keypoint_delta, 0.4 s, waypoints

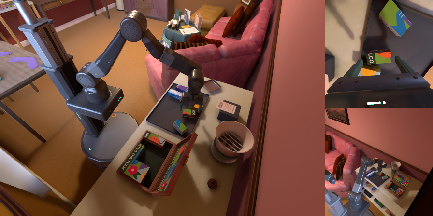R 162 706 598, 0 100 0, -99 0 11, 96. Base. Camera 768, 0 76 65, 100 0 0

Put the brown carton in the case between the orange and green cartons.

R500519500 B500500500
